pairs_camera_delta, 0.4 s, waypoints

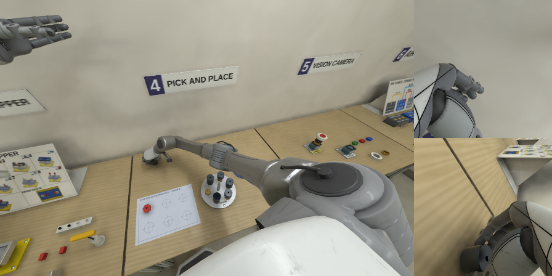R -340 146 882, -13 38 91, -94 24 -23, 33, tips 14 25 134, 26 75 135, 6 73 135, -11 43 65. L -381 -277 339, 90 -37 24, 43 63 -64, 104, tips 9 10 133, 25 -112 135, 7 -113 135, -11 -113 131. Camera 760, 0 -70 -71

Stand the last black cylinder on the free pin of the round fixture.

R: position x=+0 y=-25 z=-25 rotation rx=-0.2 ry=-0.3 rz=-0.4 grip=-15 thumb thumb_x=+1 thumb_y=+20 thumb_z=-5 index index_x=-1 index_y=-10 index_z=-2 middle middle_x=+0 middle_y=-10 middle_z=-3 ring ring_x=+0 ring_y=+1 ring_z=-4 | L: position x=+0 y=+0 z=+0 rotation rx=+0.0 ry=-0.1 rz=+0.0
